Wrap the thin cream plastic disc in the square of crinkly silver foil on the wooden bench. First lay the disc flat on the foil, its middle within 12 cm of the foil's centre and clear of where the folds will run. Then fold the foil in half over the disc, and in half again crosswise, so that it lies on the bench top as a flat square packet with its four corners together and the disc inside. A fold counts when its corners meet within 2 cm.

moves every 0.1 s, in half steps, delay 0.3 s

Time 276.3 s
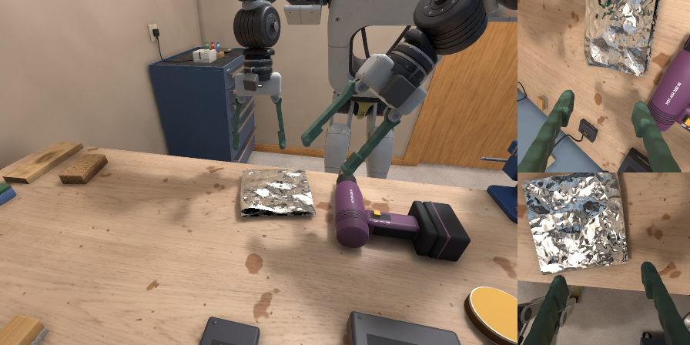C534 R499575387500599487400500498100e454468446 L528557345442581491581557488080e643504371

R479492500500500500503 L507498518500500500506
R457482500500500500505 L514496538500500500514
R441474498 L519496550
R432470495500500500506e481488543 L522498553500500500520
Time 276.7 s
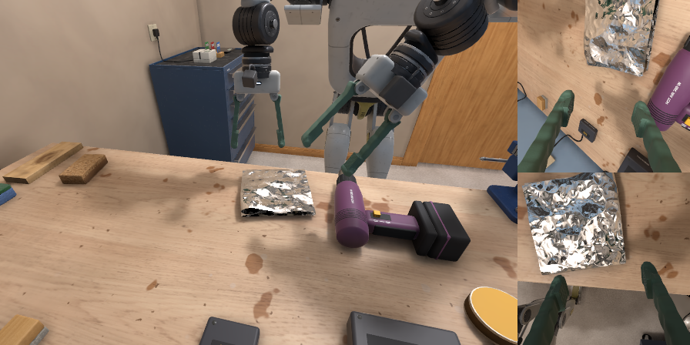C534 R498574387500599486400500498100e453467447 L528557345442581491581557488080e642504371

R424468494 L519498550
R425468493 L515496542
R436476497 L509500526
R452482496
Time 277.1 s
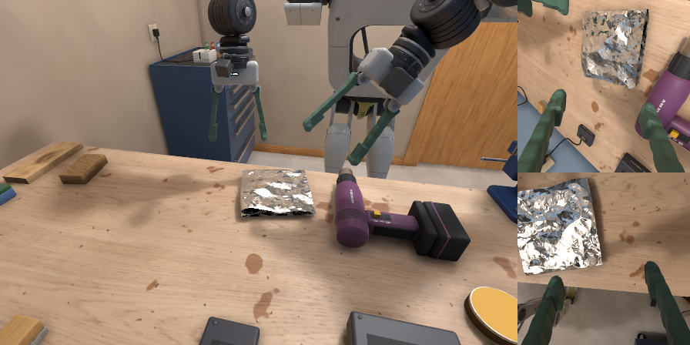C534 R484568387500599486400500499108e450466455 L533556355441580490581557488100e648508370

R473490497
R492496499
hold
hold
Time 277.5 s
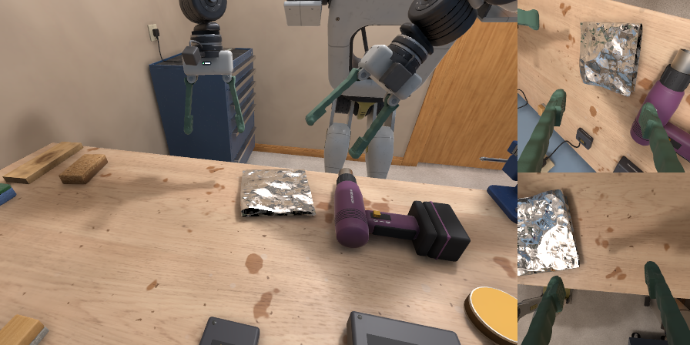C534 R473563386500599486400500499108e447466461 L534556360442581490581557488100e650510370

hold
hold
hold
hold
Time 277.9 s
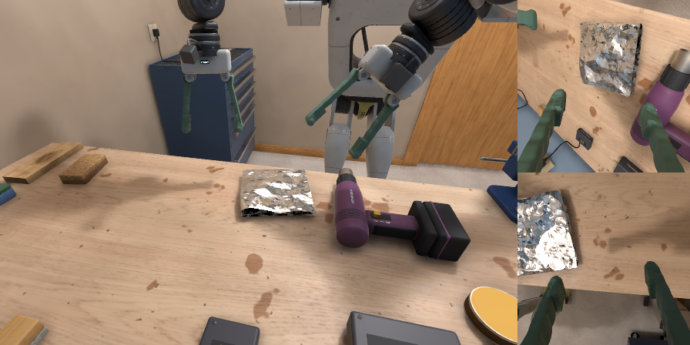C534 R472563386500599486400500499108e447465462 L534556360442581491581557488100e649510370

hold
hold
hold
hold
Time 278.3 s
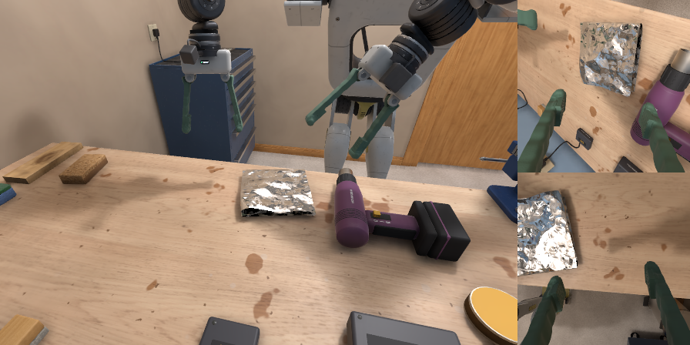C534 R472563386500599486400500499108e447465462 L534556360442581491581557488100e649510370

hold
hold
hold
hold
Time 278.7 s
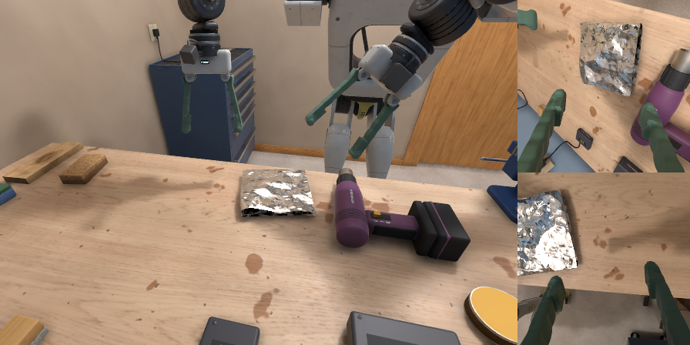C534 R472563386500599486400500499108e447465462 L534556360442581491581557488100e649510370

done
